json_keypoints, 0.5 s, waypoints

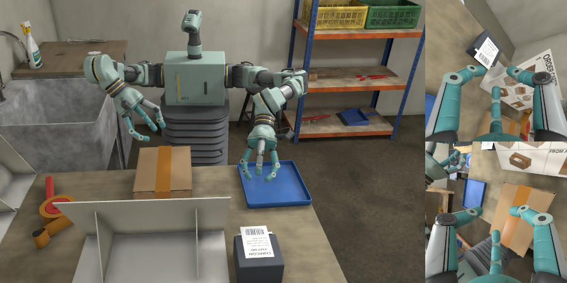R 655 -97 1126, 15 62 -77, -18 -75 -64, 55, tips 0 -36 146, 31 17 147, -31 18 147. L 785 219 1054, 80 -14 -58, 57 -10 82, 44, tips 0 30 146, 26 -15 147, -26 -15 147. Base. Camera 1638 91 1695, -85 0 -53, -1 100 0
{"right": {"points": [637.7, -171.8, 1218.2, 662.3, -68.9, 1150.2, 648.5, -124.9, 1102.0], "thumb": [0.0, -35.6, 146.5], "index": [30.7, 17.5, 146.7], "middle": [-31.0, 17.8, 146.6]}, "left": {"points": [688.8, 236.0, 1123.6, 803.3, 215.6, 1080.2, 767.1, 222.0, 1028.3], "thumb": [0.0, 29.9, 146.4], "index": [25.8, -14.9, 146.8], "middle": [-25.7, -14.8, 146.8]}, "base": [0.0, 0.0, 0.000]}

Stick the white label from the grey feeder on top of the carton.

{"right": {"points": [637.7, -171.6, 1165.0, 662.3, -68.5, 1097.1, 648.5, -124.6, 1048.8], "thumb": [0.0, -35.8, 146.5], "index": [31.1, 17.5, 146.7], "middle": [-31.0, 17.6, 146.7]}, "left": {"points": [688.2, 236.1, 1069.8, 802.9, 215.6, 1026.7, 766.4, 222.2, 974.3], "thumb": [0.0, 30.4, 146.6], "index": [26.5, -15.1, 146.9], "middle": [-25.8, -15.4, 147.1]}, "base": [0.1, 0.0, 0.000]}
